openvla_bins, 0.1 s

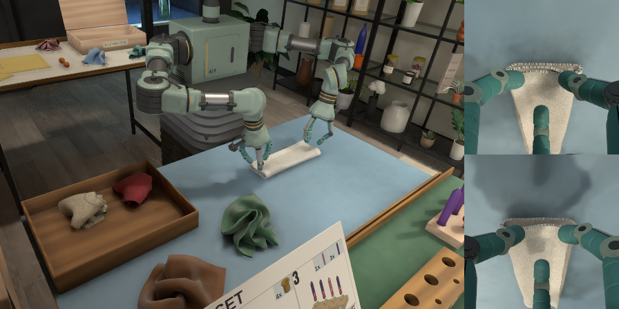R 88 21 1194, 13 74 65, -13 -64 76, 39, tips 0 -28 147, 24 14 147, -24 14 146. L 302 -59 1341, -24 88 40, 91 35 -23, 40, tips 0 28 147, 24 -14 147, -24 -14 146. Base. Camera 712, 6 -84 -54

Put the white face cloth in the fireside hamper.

127 133 132 129 128 128 71 128 128 128 128 128 128 128 128 128 127 133 130 128 128 128 72 128 128 128 128 128 128 128 128 128 128 128 128
